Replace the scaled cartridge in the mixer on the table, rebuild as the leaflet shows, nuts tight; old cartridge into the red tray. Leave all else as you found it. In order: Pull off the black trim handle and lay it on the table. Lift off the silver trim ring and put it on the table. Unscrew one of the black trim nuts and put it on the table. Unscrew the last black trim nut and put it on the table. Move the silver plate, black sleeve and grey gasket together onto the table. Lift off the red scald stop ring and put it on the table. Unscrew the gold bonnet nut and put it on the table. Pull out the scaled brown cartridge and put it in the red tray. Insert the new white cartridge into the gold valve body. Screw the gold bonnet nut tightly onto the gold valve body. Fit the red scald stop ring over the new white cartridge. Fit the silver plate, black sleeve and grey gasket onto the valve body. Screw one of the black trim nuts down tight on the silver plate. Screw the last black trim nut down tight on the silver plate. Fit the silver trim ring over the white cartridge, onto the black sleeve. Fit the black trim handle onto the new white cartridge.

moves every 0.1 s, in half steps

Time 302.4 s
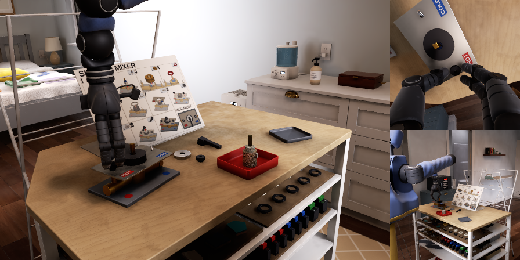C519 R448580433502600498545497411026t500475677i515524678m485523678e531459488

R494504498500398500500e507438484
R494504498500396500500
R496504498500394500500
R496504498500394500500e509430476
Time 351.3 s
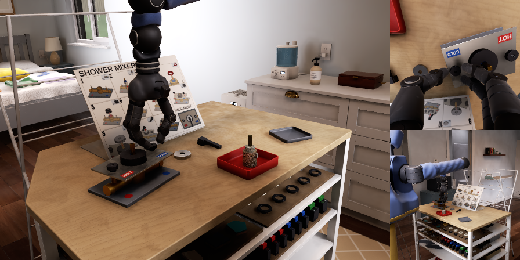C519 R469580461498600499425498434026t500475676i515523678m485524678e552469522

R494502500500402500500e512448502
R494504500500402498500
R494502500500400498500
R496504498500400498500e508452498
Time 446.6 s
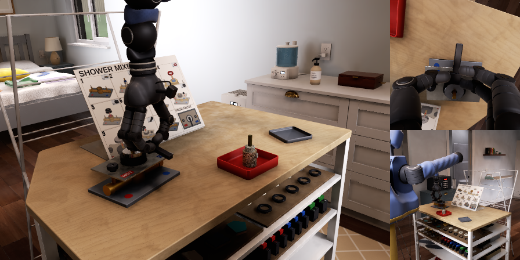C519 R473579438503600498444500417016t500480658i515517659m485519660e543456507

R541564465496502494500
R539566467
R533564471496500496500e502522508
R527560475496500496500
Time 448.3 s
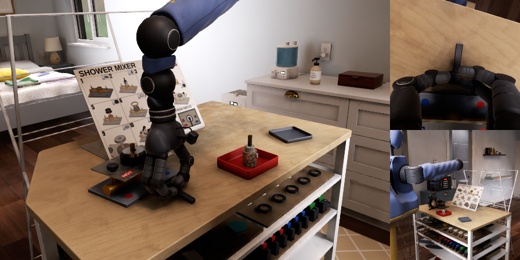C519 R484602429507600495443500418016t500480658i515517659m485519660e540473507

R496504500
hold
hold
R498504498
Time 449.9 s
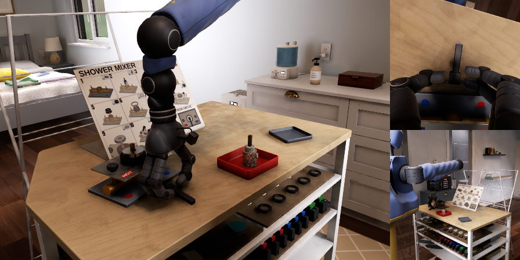C519 R484602429507600495442500419036t500470659i515527660m485529661e540473508

R496494500502500500500
R496488500510500512500
R496484498517500525500t500501500
R496480498519502527500
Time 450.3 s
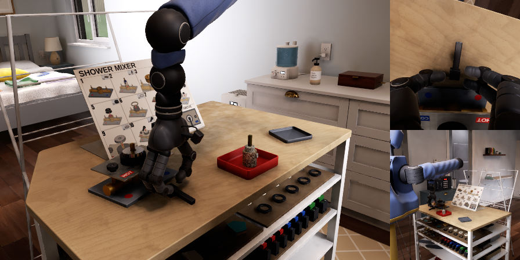C519 R483598429495600503442500419036t500470658i515528660m485529661e541470508

R496484498517502523500
R496494498512502514500
hold
R496504500
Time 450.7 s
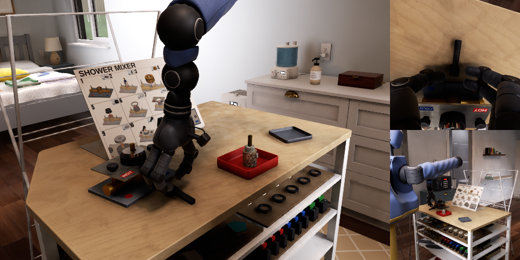C519 R483597429487599509441500419036t500470658i515528660m485529661e540466506

hold
R496506500
R494518502500506500500e498488494
R492530506500512500500
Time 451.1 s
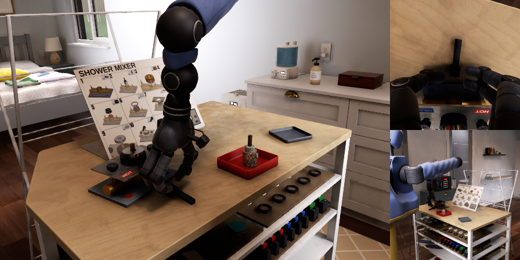C519 R483598430487599510439500421036t500470658i515528660m485529661e539467505

R494536504500510500500
R496534502
R496522500
hold
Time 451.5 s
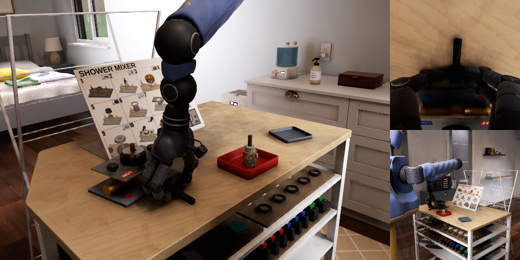C519 R482603430487599510436500423036t500470658i515528660m485529661e539471505

R498504498
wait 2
R496504500
Rt500505500i500496500m500494499
hold
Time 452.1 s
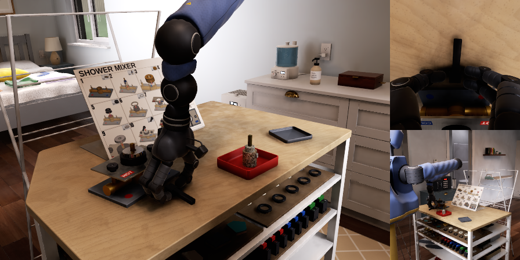C519 R482603430487599510436500423034t500471658i515527660m485528660e539471505

Ri500496500
Rt500503500i500496500m500495500
Ri500496500m500495500
Rt500502500i500496500
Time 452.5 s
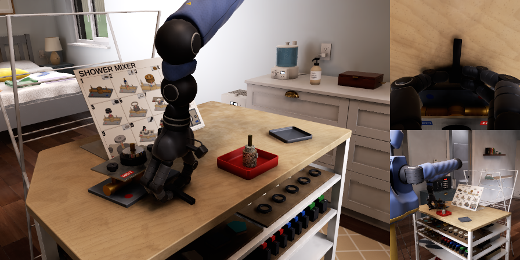C519 R482603430487599510436500423023t500476659i515522660m485521660e539471505

Rt500503500i500496500m500495500
Rt500499500i500496501m500501500
Rt500501499i500499500m500498499
Rt500506496i500496497m500495497
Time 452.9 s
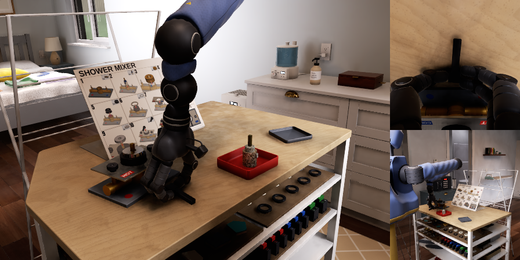C519 R482603430487599510436500423021t500476659i515519660m485520660e539471505

Rt500511494i500493496m500491496
Rt500511494i500492496m500491496
Rt500511495i500491496m500490496
hold
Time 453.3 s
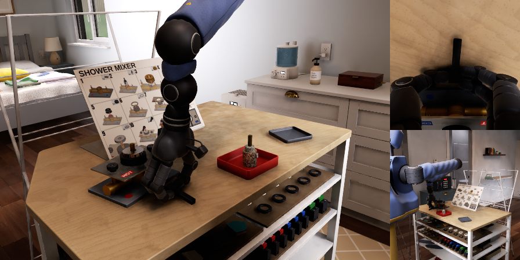C519 R482603430487599510436500423018t500478657i515519659m485518659e539471505

hold
R496488500
R494468500500500498500
R488446506498500496500e510442504
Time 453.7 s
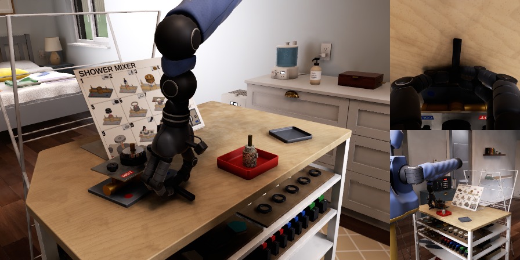C519 R482600430487599510436500423018t500478657i515519659m485518659e539469505

R480432511496498494500e516434511
R465422521494498492500e522430515
R455424527494496492500e522438513
R443424534494496492500e522438511
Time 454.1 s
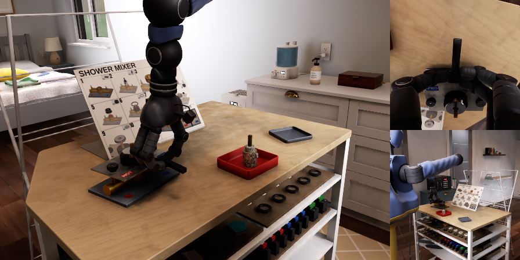C519 R476584434491599507438500422018t500478657i515519659m485518659e542458507

R437432538494496490500e516444503
R435450542494498492500e510458498
R435466540494498492500e506466496
R445484534496498494500
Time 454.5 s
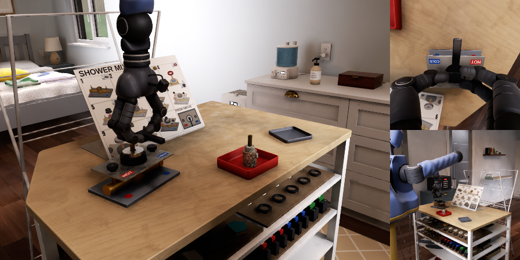C519 R464572443497600502439500420018t500478657i515519659m485518659e542453506

R457498525498498496500
R473516515498498498500
R486524508
R494520502
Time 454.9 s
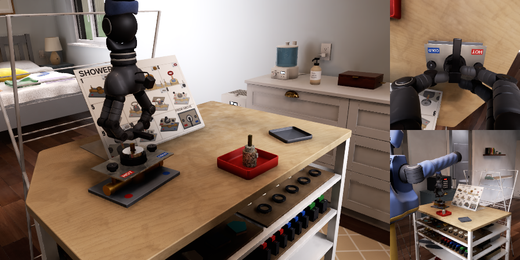C519 R458573447500600500441500420018t500478657i515519659m485518659e541455504

R496510498500500500500
hold
hold
hold
R496508500
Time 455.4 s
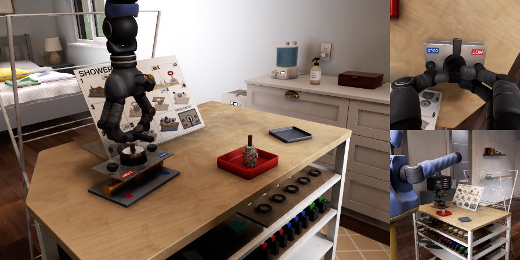C519 R458574447500600500441500420018t500478657i515519659m485518659e540455504

R496512502500502498500
R496514502
R496514500
R496514498
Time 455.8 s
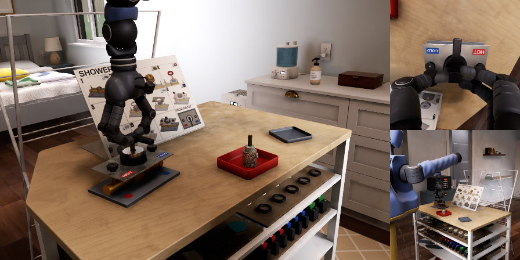C519 R458576447500600500440500420018t500478657i515519659m485518659e540457504

R496514500
R496514500
R498514500
R498516500
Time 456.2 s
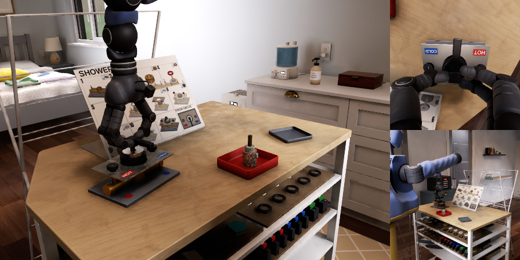C519 R458578447500600500440500420018t500478657i515519659m485518659e540458504

R496516500
R498516500
R498514500
hold
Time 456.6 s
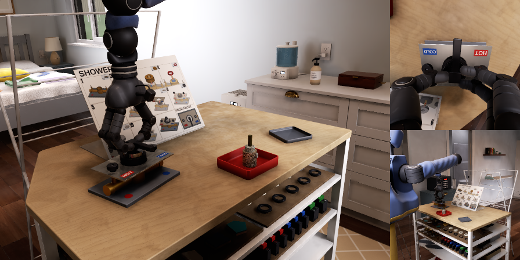C519 R458580447500600500440500420018t500478657i515519659m485518659e539460504

hold
hold
Rt500508497i500493497m500493497
Rt500503499i500497499m500497499
Rt500499500i500501500m500501500
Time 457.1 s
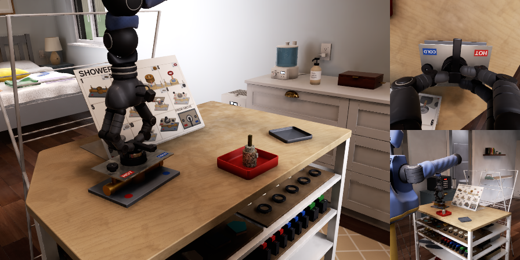C519 R458580447500600500440500420018t500478658i515519659m485518660e539460504

R496504500t500498500i500502500m500502500
R496488500t500497500i500503500m500503500
R498466498t500496500i500504500m500504500e518454511
R502438494500498500500t500488500i500513500m500514500e524432511
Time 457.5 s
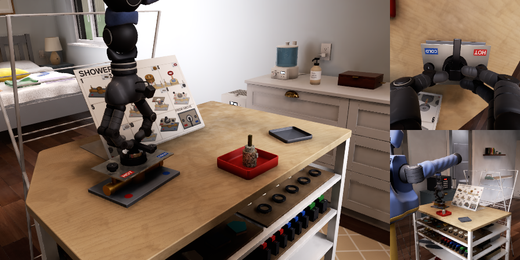C519 R458577447500600500440500420025t500475658i515522660m485522660e540457504

R510418488t500486507i500520511m500520511e532400505
R525410479500498500500t500481517i500523518m500524518e536386499
R541414469500498498500t500484517e540400505
R547420466500498498500m500508508e542418511
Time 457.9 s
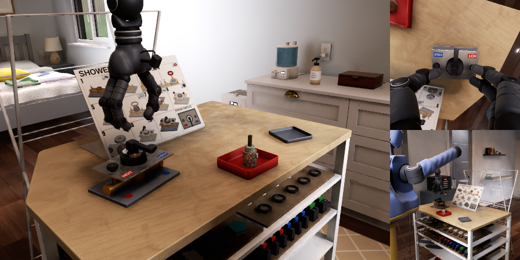C519 R464558443499600500441500419069t500455672i515547675m485547676e545440503

R545428467500498498500e540428511
R533446473i500500501e534426499
R519466481498498498500e530424489
R508486488e522446493
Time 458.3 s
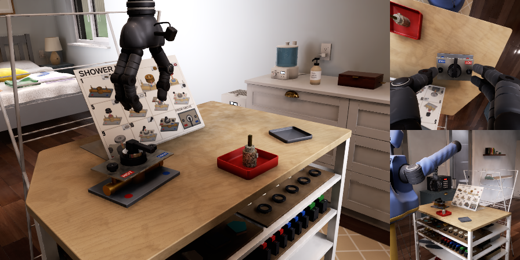C519 R472545437499600500442500418075t500451677i515548678m485548678e550428503

hold
hold
R496506500500500498500
R496504500
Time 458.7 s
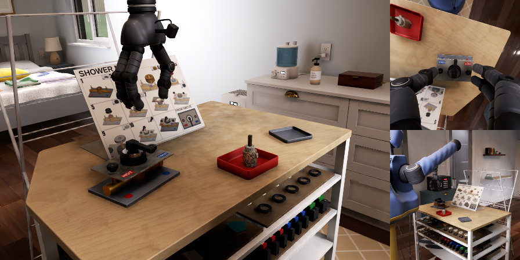C519 R473545437500600500443500418075t500451676i515548678m485548678e550426502

hold
hold
hold
hold
